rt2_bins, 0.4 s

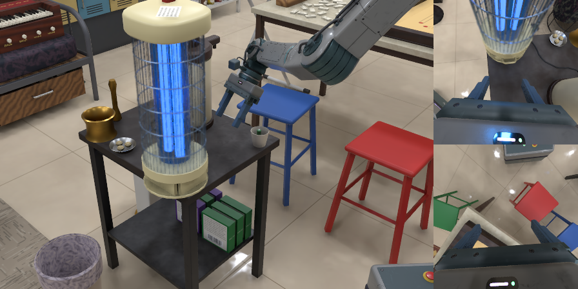R 600 -239 319, 0 0 -100, 0 100 0, 110. L 366 687 137, -31 48 -82, 84 55 1, 70. Camera -884 776 832, 85 -4 -53, -4 -100 0

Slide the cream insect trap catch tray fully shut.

1 128 128 128 128 128 128 0 128 128 128 128 128 128 92
